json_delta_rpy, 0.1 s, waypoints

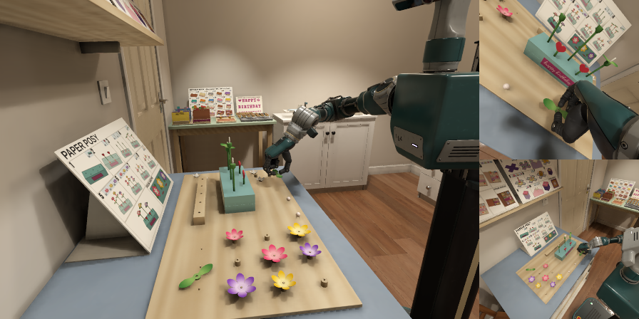R 426 -175 48, 0 0 -100, 97 24 0, 3, tips 17 33 106, 18 59 108, 7 43 68, -9 41 61, -22 40 56. Base. Camera 490 691 404, 7 -94 -32, -100 -7 -3

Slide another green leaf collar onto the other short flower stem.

{"arm": {"position": {"x": 16.6, "y": 19.2, "z": 65.5}, "rotation": {"roll": 0.3, "pitch": 0.2, "yaw": 2.8}, "grip": 0.00, "thumb": {"thumb_x": 0.0, "thumb_y": 1.8, "thumb_z": -1.3}, "index": {"index_x": 0.3, "index_y": -3.4, "index_z": -1.5}, "middle": {"middle_x": -0.1, "middle_y": 0.0, "middle_z": 0.5}, "ring": {"ring_x": -0.1, "ring_y": -0.3, "ring_z": 0.0}, "little": {"little_x": 0.2, "little_y": 0.0, "little_z": -0.1}}, "base": {"forward": 0.0, "left": 0.3, "turn_left": 0.0}}
